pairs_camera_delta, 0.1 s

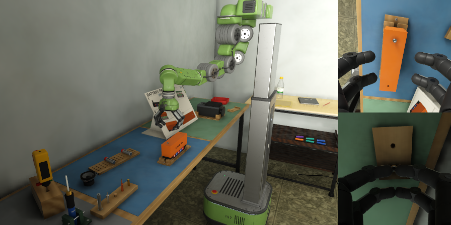R 90 -55 2051, 1 95 31, -94 -9 33, 3, tips 18 -10 131, 18 9 131, -18 7 131, -18 -6 131. L 0 71 1188, 1 95 31, -92 -11 37, 53, tips 18 34 134, 18 -34 134, -18 -34 134, -18 34 134. Base. Camera 599, -2 -95 -30

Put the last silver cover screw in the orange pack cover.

R: position x=+0 y=+0 z=+0 grip=-3 thumb thumb_x=+0 thumb_y=+2 thumb_z=-1 index index_x=+0 index_y=-4 index_z=-1 middle middle_x=+0 middle_y=-1 middle_z=-1 ring ring_x=+0 ring_y=+1 ring_z=-2 | L: position x=+0 y=+0 z=+0 grip=+1 thumb thumb_x=+0 thumb_y=+0 thumb_z=-1 index index_x=+0 index_y=+0 index_z=+0 middle middle_x=+0 middle_y=+0 middle_z=+0 ring ring_x=+0 ring_y=+0 ring_z=+0 | base forward=+0 left=+0 turn_left=+0.0
